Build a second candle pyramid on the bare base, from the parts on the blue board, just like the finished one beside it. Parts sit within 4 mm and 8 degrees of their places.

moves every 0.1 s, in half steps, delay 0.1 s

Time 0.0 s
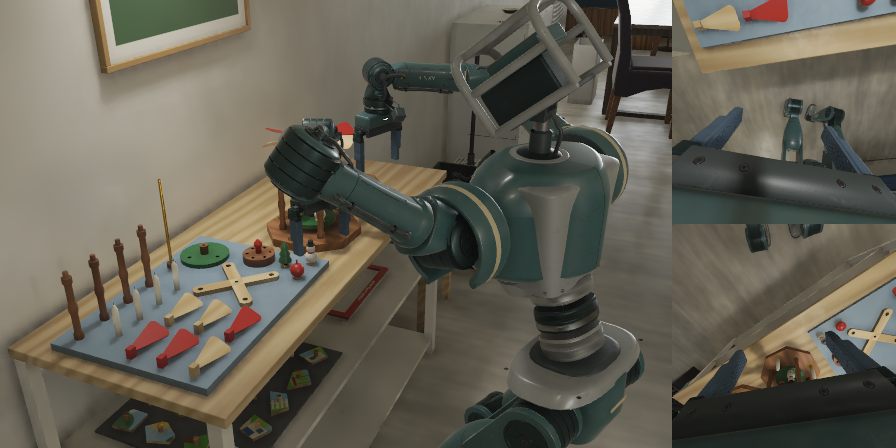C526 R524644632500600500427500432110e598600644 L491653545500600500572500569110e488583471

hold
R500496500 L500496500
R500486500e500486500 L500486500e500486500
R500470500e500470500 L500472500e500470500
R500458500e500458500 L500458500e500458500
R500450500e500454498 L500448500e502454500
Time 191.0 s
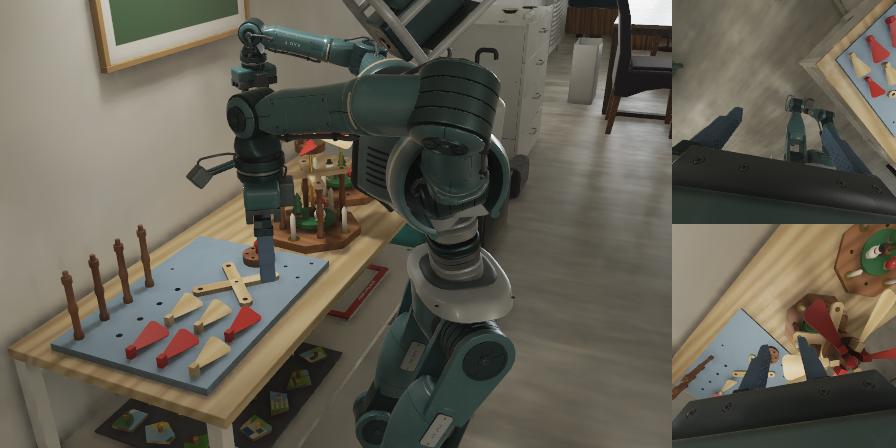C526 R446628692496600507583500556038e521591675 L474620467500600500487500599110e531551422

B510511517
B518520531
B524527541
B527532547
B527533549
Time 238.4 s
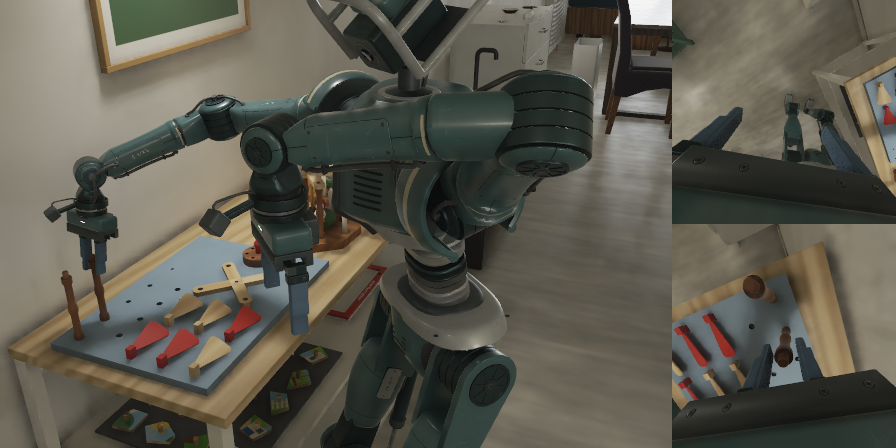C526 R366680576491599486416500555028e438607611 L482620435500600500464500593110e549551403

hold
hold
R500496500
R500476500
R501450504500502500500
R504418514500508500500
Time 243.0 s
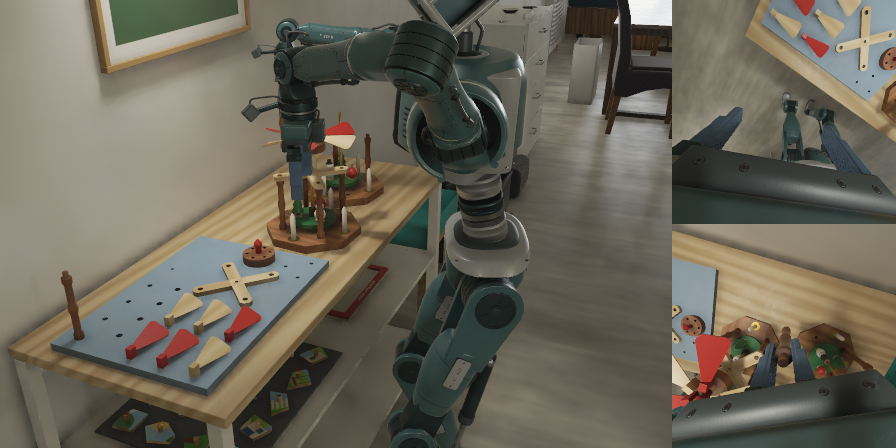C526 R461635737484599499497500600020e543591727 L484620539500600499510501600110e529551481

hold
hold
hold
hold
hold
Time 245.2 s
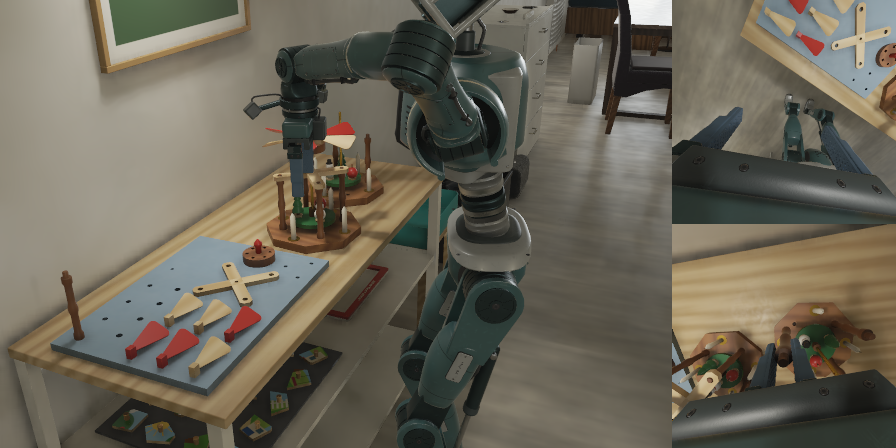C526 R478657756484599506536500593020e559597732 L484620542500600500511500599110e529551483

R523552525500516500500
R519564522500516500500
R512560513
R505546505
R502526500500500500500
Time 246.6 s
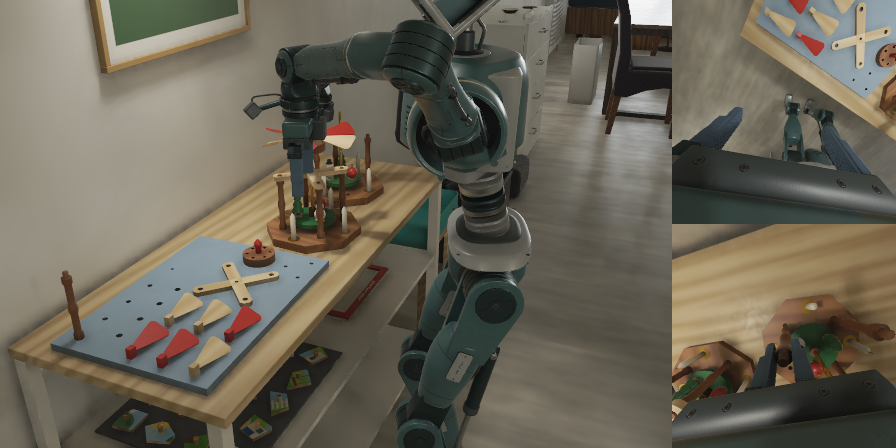C526 R483672761485599508546500589020e559599732 L484620542500600500511500599110e529551484

R488506504
R490506503
R494508503
R500510500
R502512500
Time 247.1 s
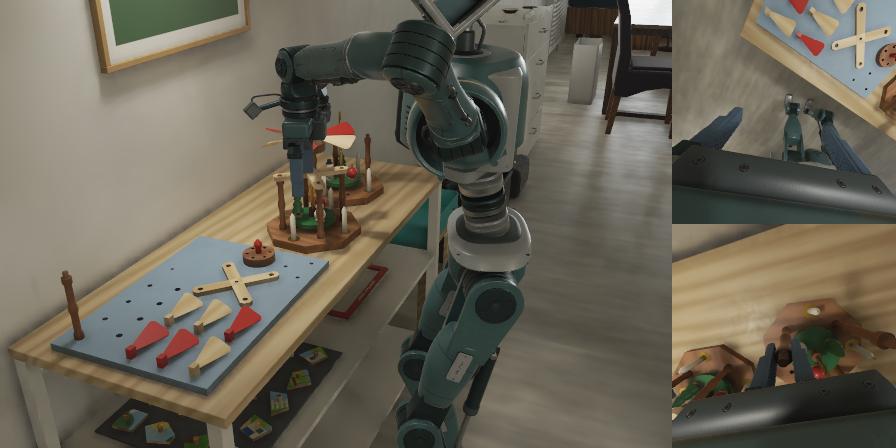C526 R481674762485599508546500589020e556600731 L484620542500600500511500599110e529551483

R500512500
R500512500
R500512500
R500512500
R500512500
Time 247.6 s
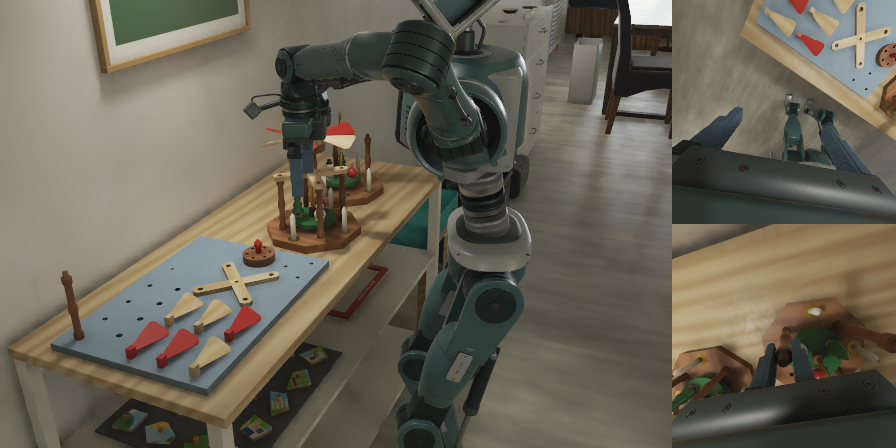C526 R481677762485599508546500589020e555601731 L484620542500600500511500599110e529551483

R500508500
hold
hold
R500506500500500500513
hold
hold
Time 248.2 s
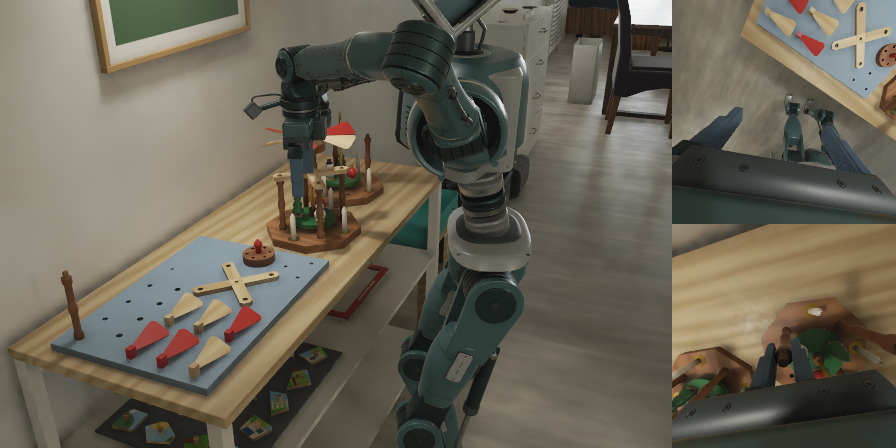C526 R481678762485599508546500589021e555601731 L484620542500600500511500599110e529551484

hold
R500482500
R500452500
R496418499500500500506
R491394493
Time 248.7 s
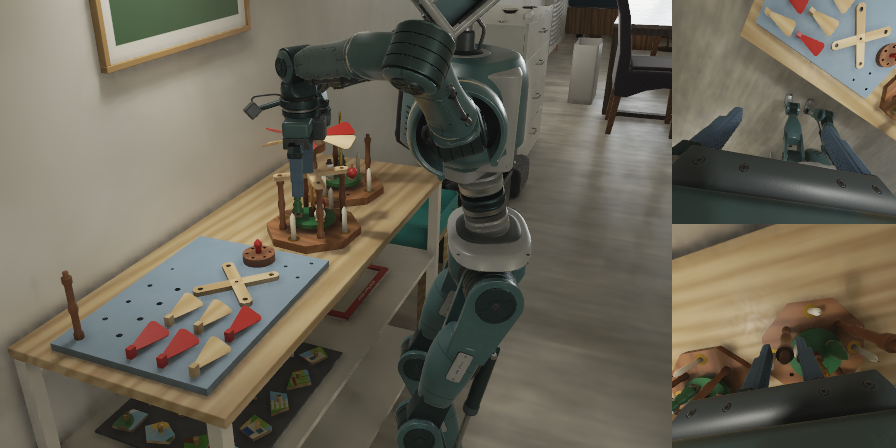C526 R481675762485599508546500589033e556600731 L484620542500600500511500599110e529551483

R484384482500498500500
R474384469500496500500e490474499 Le500500500
R462390456500492500500e475472497
R448398442500490500500
R448416440500490498500
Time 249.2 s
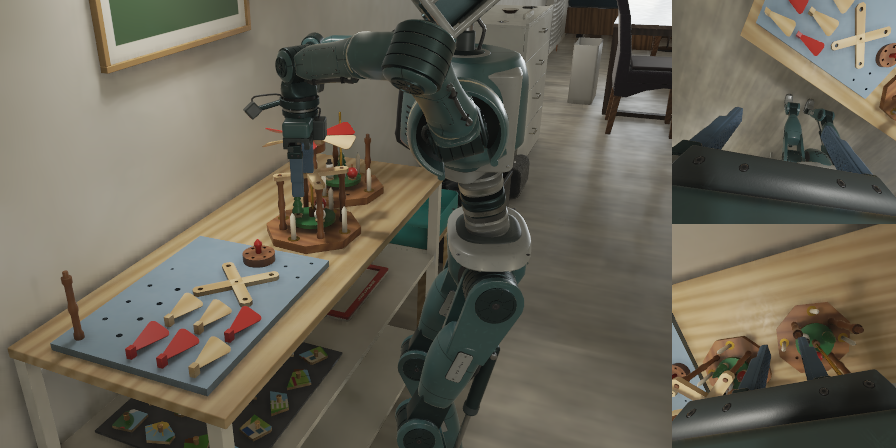C526 R475646756484598508543500590039e556594732 L484620542500600500511500599110e529551484

R455434447
R469458466
R486482486
hold
hold
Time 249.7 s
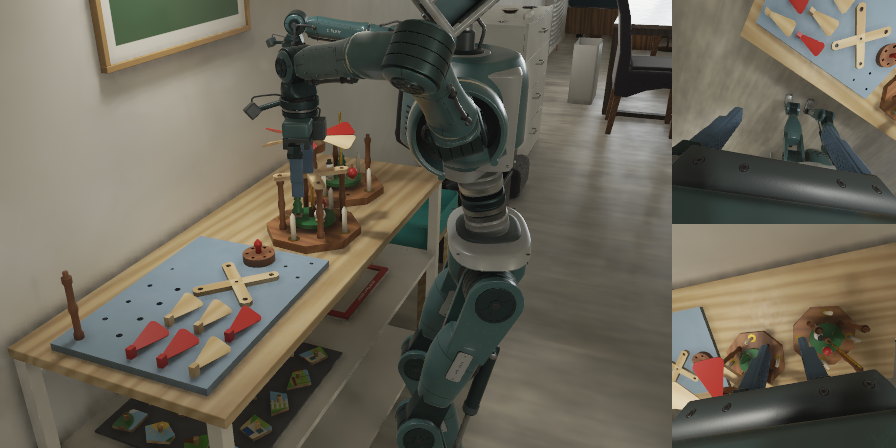C526 R466631745485599507539499592039e547590729 L484620542500600500511500599110e529551484

R500500500
B501501501
B502505503
B504511507
B507517511
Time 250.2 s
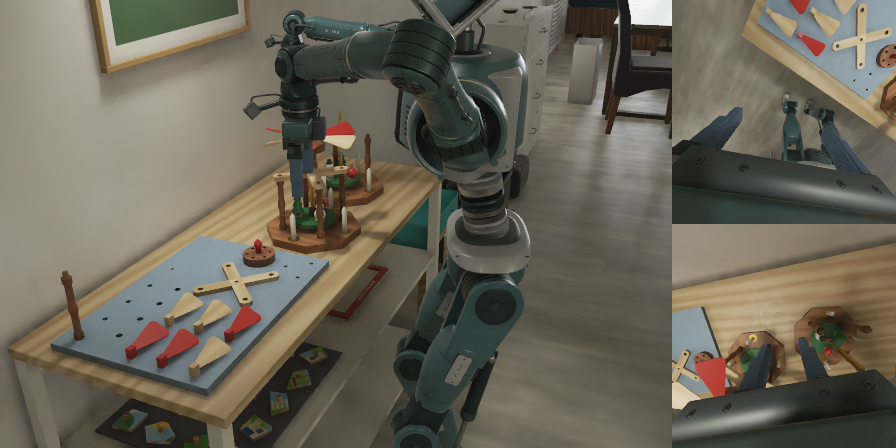C526 R464631743485599507539500592039e546590729 L484620541500600499510501599110e529551483

B509522515
B511526518
B512530520
B513534522
B514536524
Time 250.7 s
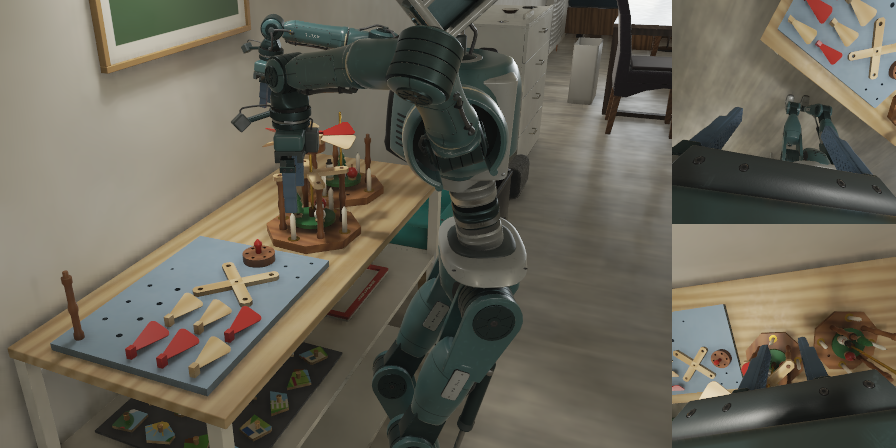C526 R449631724485599506533500594039e532590716 L481620522500600500504501600110e529551469

B515537526
B515537526
B515537525
B514536524
B513533522
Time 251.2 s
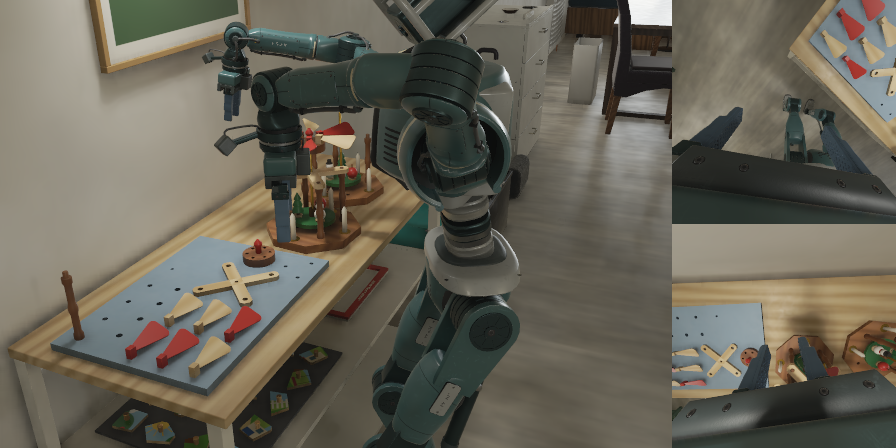C526 R428631693484599504524499597039e512590693 L478620495500600500495500600110e531551447

B512530520
B511526518
B509522515
B507517511
B504511507
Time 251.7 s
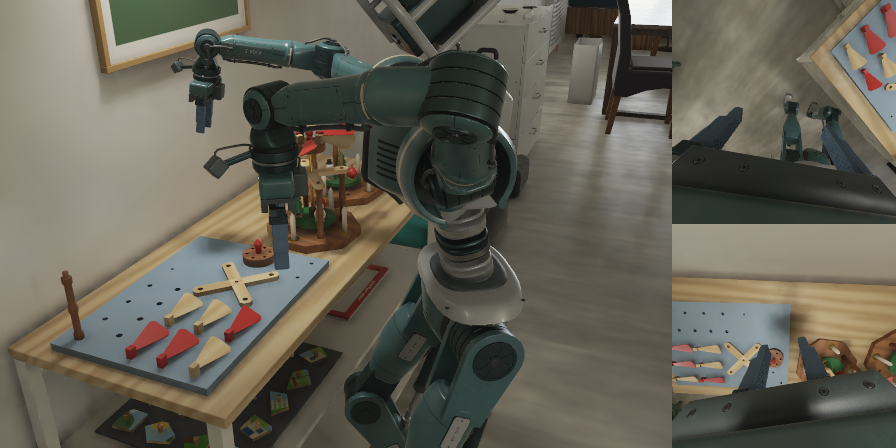C526 R414631669484599504518499598039e498590673 L478620475500600500488500599110e534551430

B502505504
B502503503
B506507506
B512514511
B518520517
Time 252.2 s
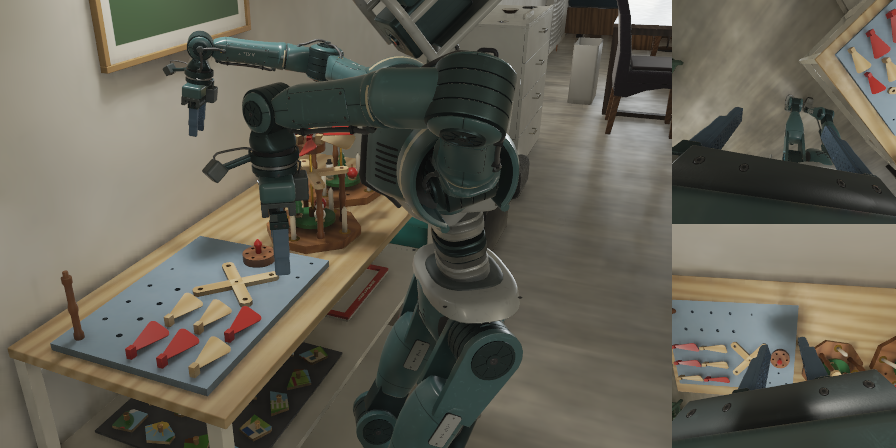C526 R411631663484599503516500599039e494590668 L478620470500600499486501599110e535551425

B523526521
B527530525
B530534528
B531536530
B531537530
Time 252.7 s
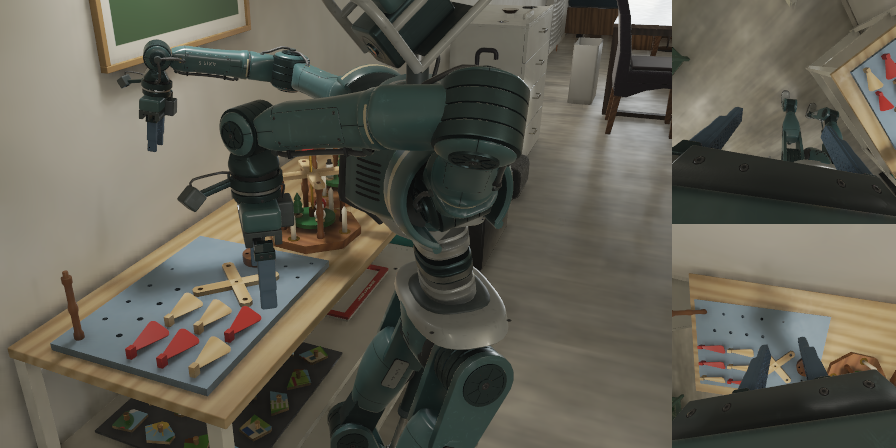C526 R389631633484599501507500600039e474590647 L474620447500600499478500597110e535551409

B531536529
B530534528
B527531526
B524527523
B519522518
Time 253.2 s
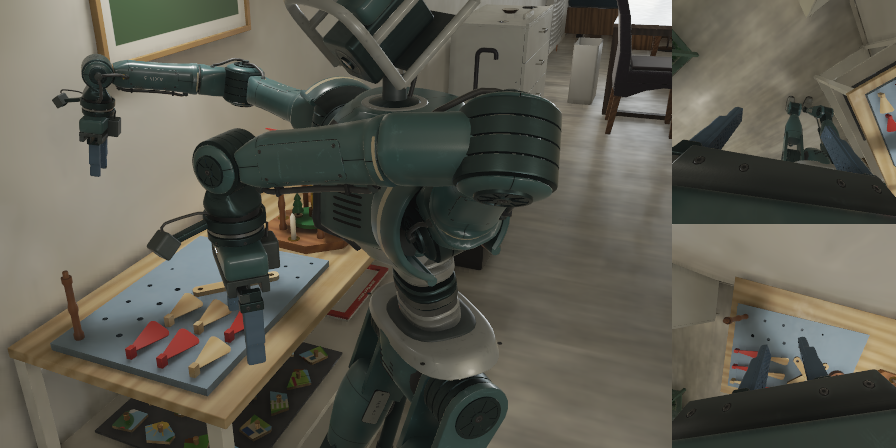C526 R369631595484599500497499600039e450590618 L471620419500600500468500595110e536551387

B514516513
B508510508
hold
hold
hold
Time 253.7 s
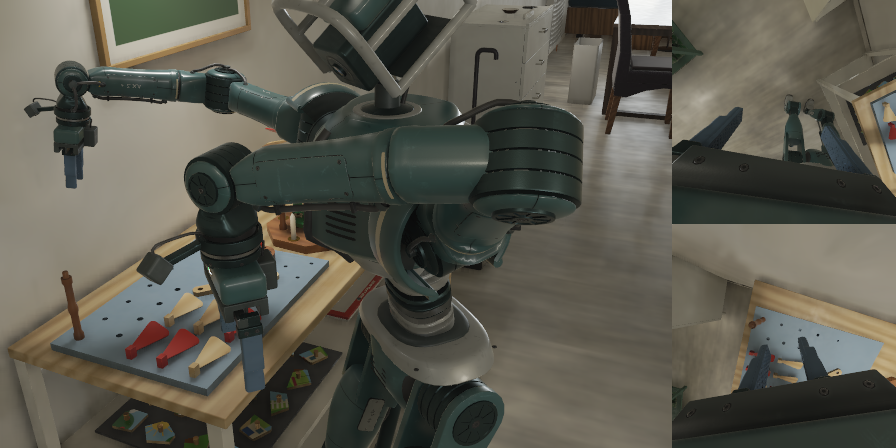C526 R363631582484599500493499600039e442590605 L472620409500600500464500593110e538551378

hold
hold
hold
hold
R496518486500498500500
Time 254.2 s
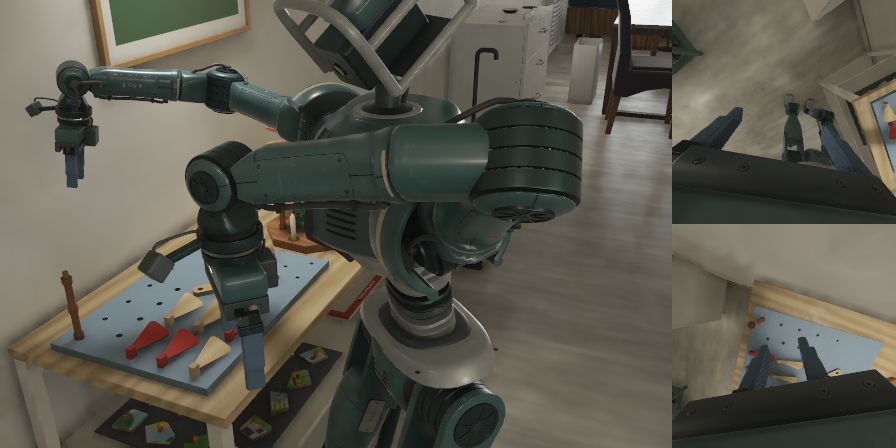C526 R363631582483599499493500600039e442590605 L472620410500600500464500593110e538551378

R492538467
R487558447500496500500
R484570438500494500500
R485578431498492500500
R485580429498490500500
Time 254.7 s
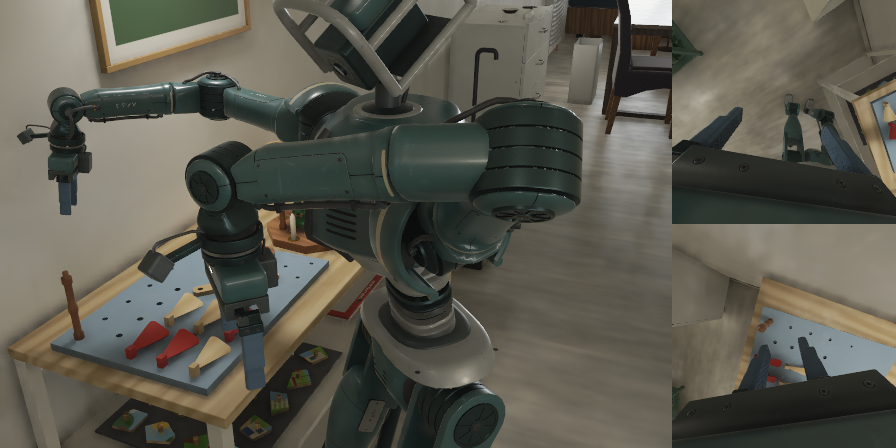C526 R360644571484599499490499599039e438593602 L472620410500600500464500593110e538551378

R486582435
R487584445
R492574467
R496560486
R500534498
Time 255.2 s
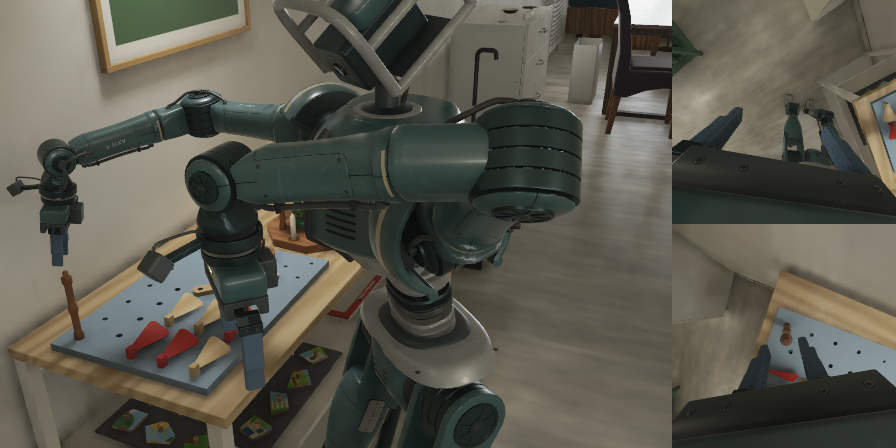C526 R357664557484599498486500599039e432599594 L471620410500600500464500593110e538551378

hold
hold
hold
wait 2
R501526504
R501554506
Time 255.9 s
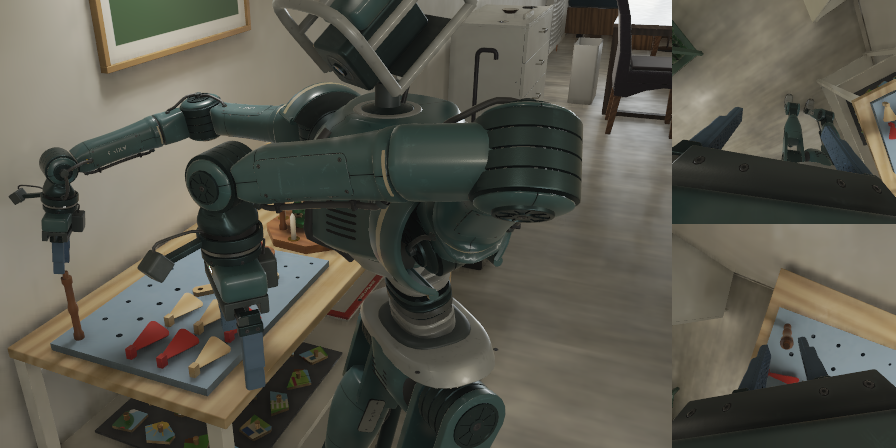C526 R357667557484599498486500599039e431601593 L472620410500600500464500593110e538551378

R501564504
R500552500e495512491
R500530500
R500508500500500502461
hold
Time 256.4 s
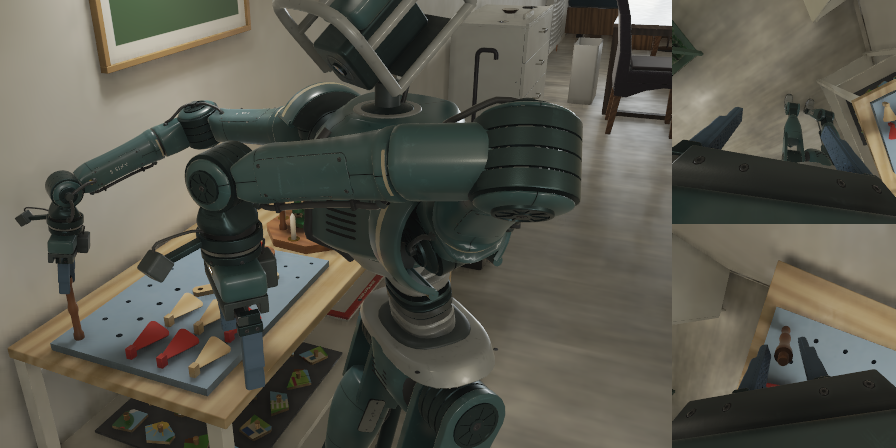C526 R357679558484599498486500599039e431605592 L472620410500600500464500593110e538551378

R500500502500500500500
R500500500
hold
hold
R500496500
R500480500
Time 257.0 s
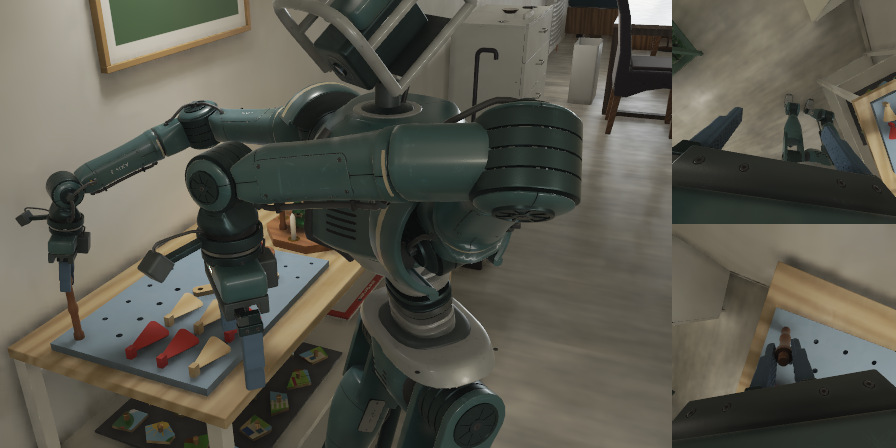C526 R357679558483599498486500599020e431605592 L472620410500600500464500593110e538551378

R500456500
R500426500
R500404500
R498390498
R498384500
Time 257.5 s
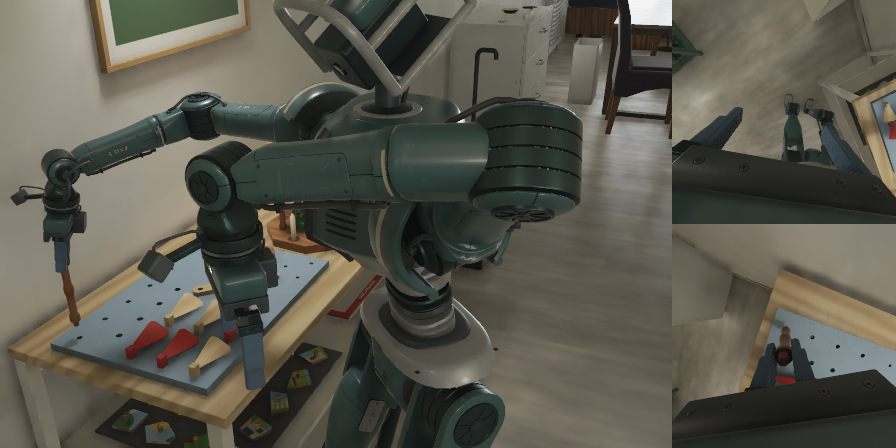C526 R357665558483599497486500599020e432600594 L472620410500600500464500593110e538551378

R500382500
R500382500
R500384500
R498382500e494454485
R500382500
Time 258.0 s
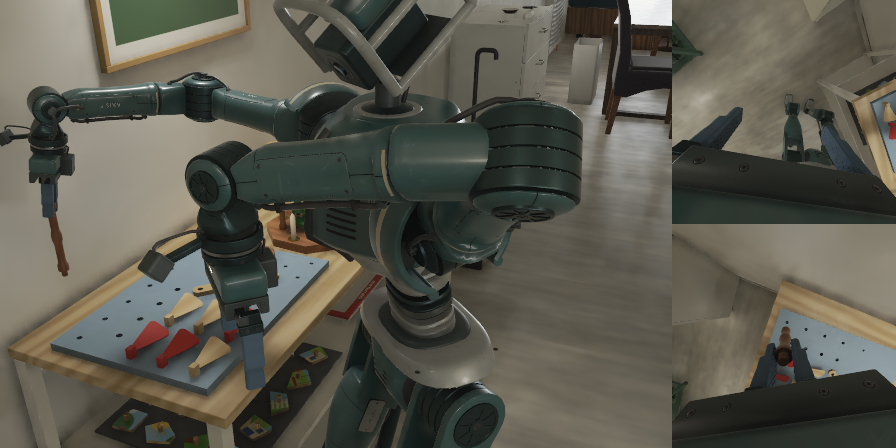C526 R357634558483599497486500599020e432590594 L472620410500600500464500593110e538551378

R500382498
R500384498
R498388500
R498404500
R500428500
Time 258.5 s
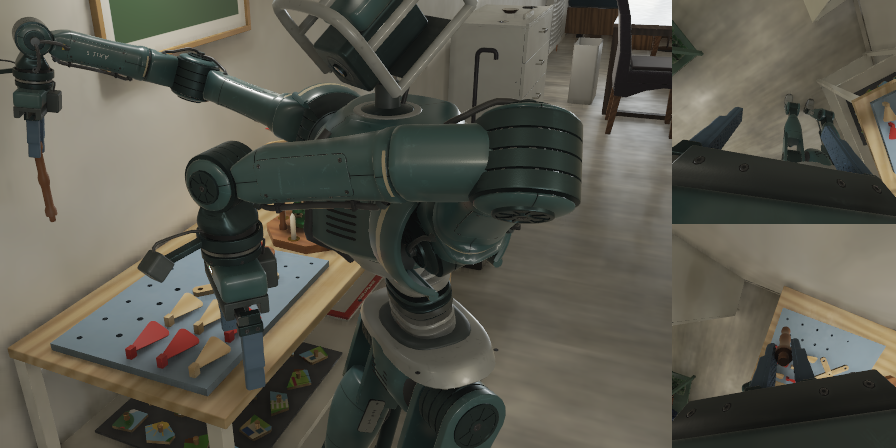C526 R357603558483599497486500599020e430578587 L472620410500600500464500593110e538551378

R500462500
R500488500
hold
hold
hold
B499499500
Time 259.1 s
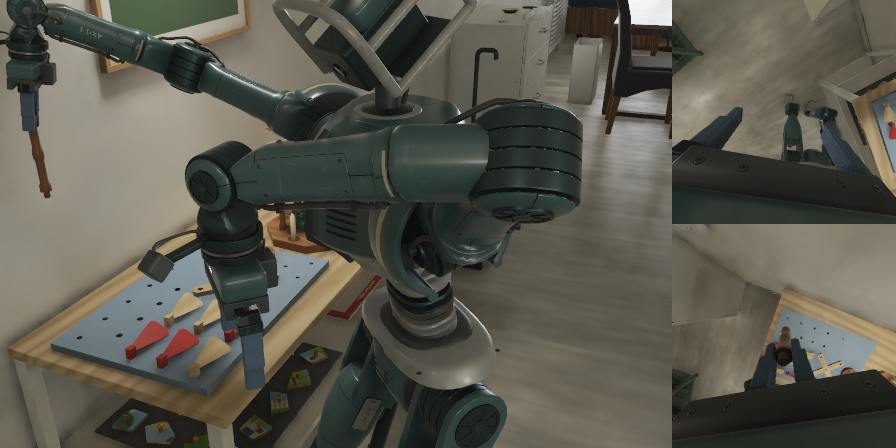C526 R357593558483599497486500599020e429573583 L472620410500600500464500593110e538551378

B497496497
B491491491
B485484484
B479478479
B474473474
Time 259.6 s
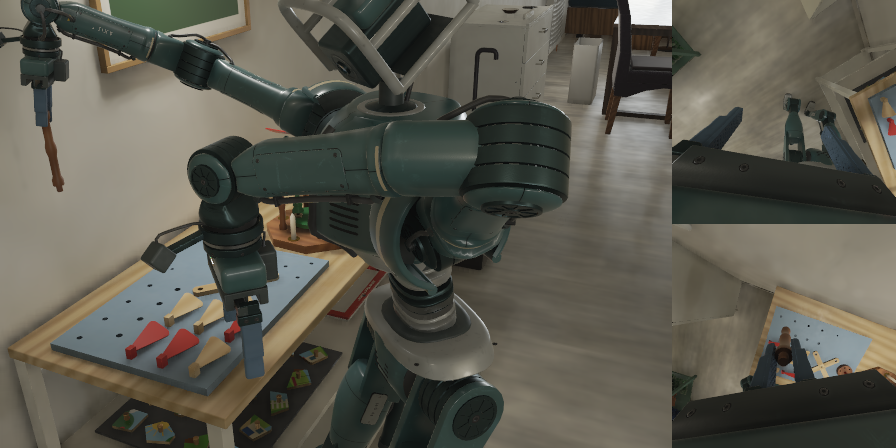C526 R362594569483599498489500599020e433573590 L471620417500600500467500595110e537551382

B470469470
B467466468
B467466467
B467467468
B469469469
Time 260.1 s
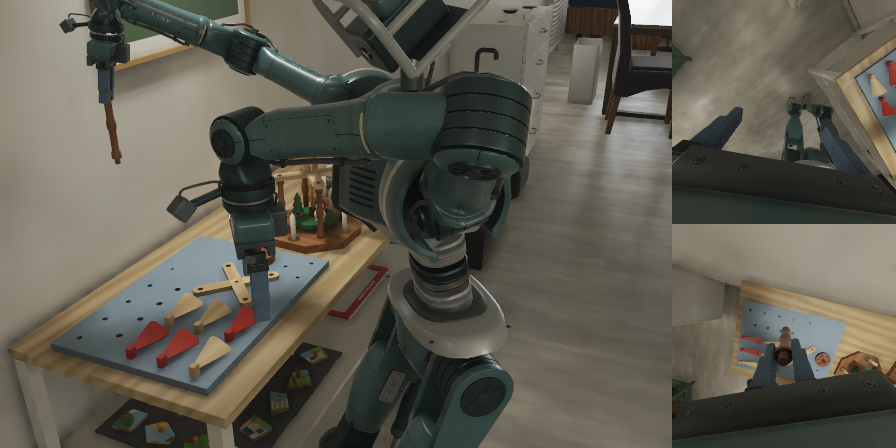C526 R381594609483599500501500600020e453573620 L473620446500600499478501598110e534551402

B472471473
B477475477
B483481482
B488488487
B494495494
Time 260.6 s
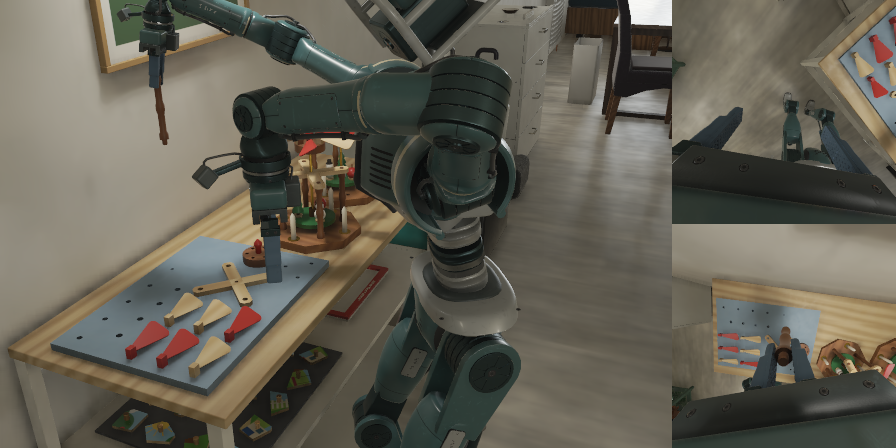C526 R399594638483599501509501600020e473573644 L476620467500600499487501599110e533551420

B498497497
B498493495
B495487490
B491480485
B488475481
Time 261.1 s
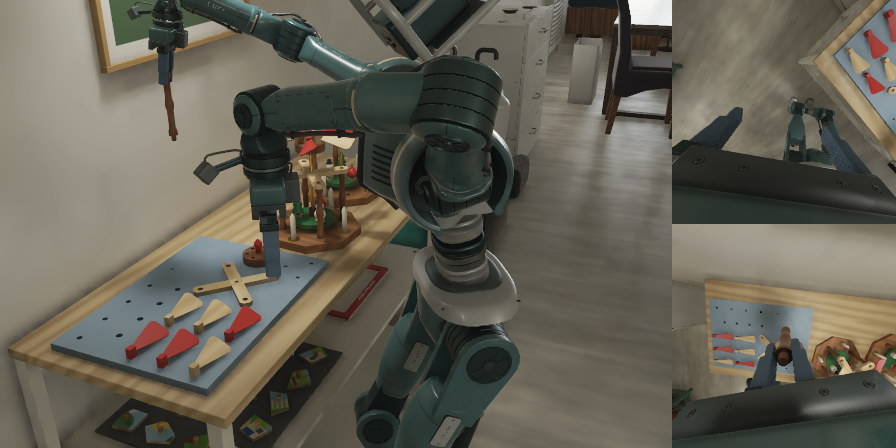C526 R402594645483599502512500599020e478573650 L475620473500600500489500599110e532551425

B486471478
B485468475
B484465473
B483464472
B483464472
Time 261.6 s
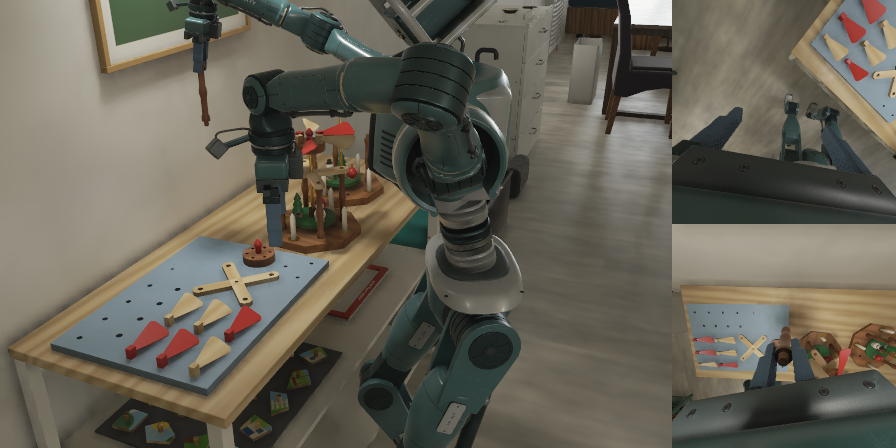C526 R419594676483599503521500598020e493573672 L476620497500600500498500600110e528551443

B483465473
B484467475
B486470477
B488474479
B490478483
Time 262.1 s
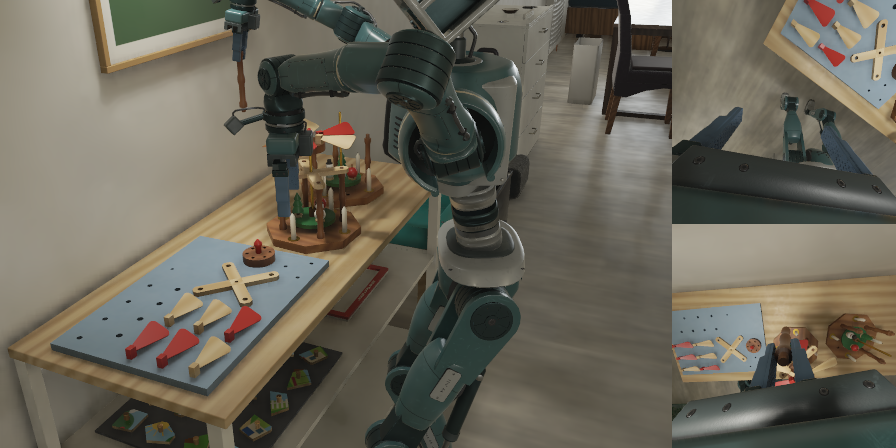C526 R439594706484599505530500596020e512573696 L479620523500600499508501600110e525551464

B493484488
B496490492
hold
hold
hold
